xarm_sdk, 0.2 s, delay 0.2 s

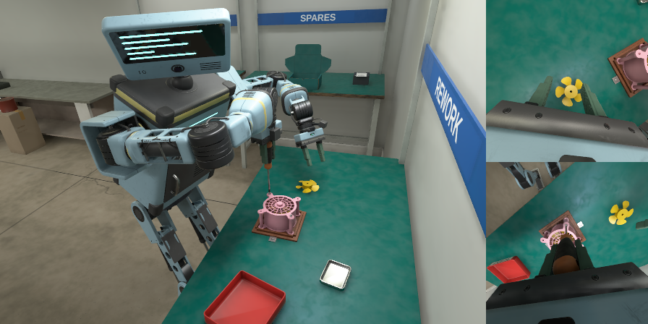R 345 103 232, 4 0 -100, 10 100 0, 31. L 419 339 125, 43 -23 -87, -46 -89 0, 55. Base. Camera 853 -707 751, -53 69 -49, 81 58 -6
right.set_servo_cartesian([344.6, 103.4, 232.0, 179.7, 2.5, 174.3])
right.set_gripper_position(236)
left.set_servo_cartesian([419.4, 338.9, 124.7, -180.0, -29.1, -27.7])
left.set_gripper_position(423)
base.move(0.0, 0.0, 0.0)

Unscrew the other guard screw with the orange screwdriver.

right.set_servo_cartesian([344.0, 103.1, 231.8, 178.9, 2.7, 119.8])
right.set_gripper_position(0)
left.set_servo_cartesian([419.2, 338.8, 124.1, -180.0, -29.1, -27.7])
base.move(0.1, -0.1, 0.0)
